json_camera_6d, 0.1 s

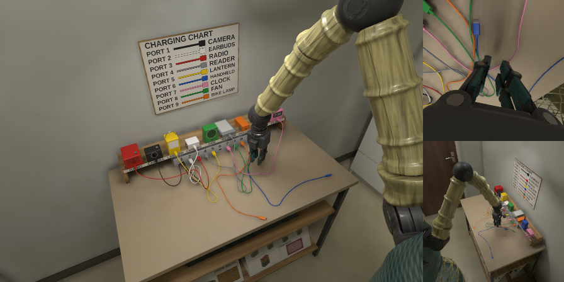R 202 72 1079, 9 74 67, 79 35 -51, 22. Base. Camera 852, -5 -76 -64
{"arm": {"position": [0.202, 0.072, 1.079], "rotation": [0.611, -0.571, 0.548, 0.786, 0.355, -0.506], "gripper": 0.022}, "base": [0.000, 0.000, 0.000]}

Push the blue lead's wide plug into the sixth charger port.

{"arm": {"position": [0.209, 0.052, 1.125], "rotation": [0.460, -0.596, 0.658, 0.885, 0.253, -0.390], "gripper": 0.022}, "base": [0.000, 0.000, 0.000]}
